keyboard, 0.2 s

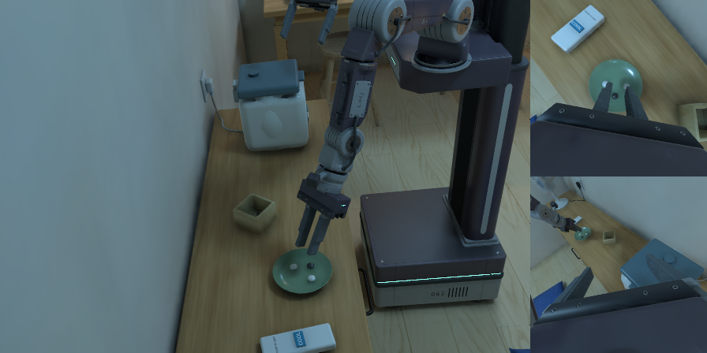R 37 570 1405, -42 66 -62, -84 -2 54, 110. L -6 843 850, -39 87 -32, -63 0 77, 28. Camera 924, -7 60 80, 99 12 0

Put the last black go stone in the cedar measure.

L> f20 w1
